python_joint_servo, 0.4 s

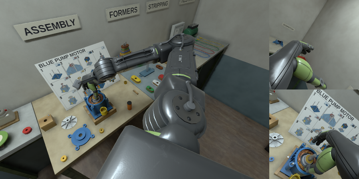R joints 109 87 -118 132 44 -62 78, 425 -347 997, 13 6 -99, 95 -30 11, 69, tips 15 5 124, 24 89 126, 6 89 126, -10 41 66, -21 39 60. L joints 12 109 28 136 43 -73 150, 433 335 1411, 95 -26 -16, -30 -91 -29, 96, tips 15 12 123, 21 -106 124, 4 -106 125, -13 -107 122, -28 -104 102. Torso joints 457. Base. Head -65 45. Camera 56 -74 1428, 30 -64 -71, -91 -43 0
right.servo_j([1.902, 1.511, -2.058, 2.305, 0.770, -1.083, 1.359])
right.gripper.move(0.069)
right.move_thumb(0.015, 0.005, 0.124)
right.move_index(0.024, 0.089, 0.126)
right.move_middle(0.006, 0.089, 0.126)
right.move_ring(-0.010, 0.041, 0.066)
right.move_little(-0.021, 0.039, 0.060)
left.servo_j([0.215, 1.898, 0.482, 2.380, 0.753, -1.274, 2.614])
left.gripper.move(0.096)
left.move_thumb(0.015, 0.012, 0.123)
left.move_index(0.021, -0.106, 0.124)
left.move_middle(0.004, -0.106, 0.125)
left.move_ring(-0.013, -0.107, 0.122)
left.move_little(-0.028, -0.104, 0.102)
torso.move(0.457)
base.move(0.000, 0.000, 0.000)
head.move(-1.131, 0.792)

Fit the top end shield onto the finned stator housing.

right.servo_j([1.780, 1.371, -2.119, 2.401, 0.472, -0.852, 1.273])
right.gripper.move(0.062)
right.move_thumb(0.015, 0.011, 0.124)
right.move_index(0.024, 0.087, 0.126)
right.move_middle(0.006, 0.085, 0.125)
right.move_ring(-0.010, 0.040, 0.066)
right.move_little(-0.021, 0.040, 0.060)
left.servo_j([0.213, 1.897, 0.481, 2.380, 0.751, -1.273, 2.615])
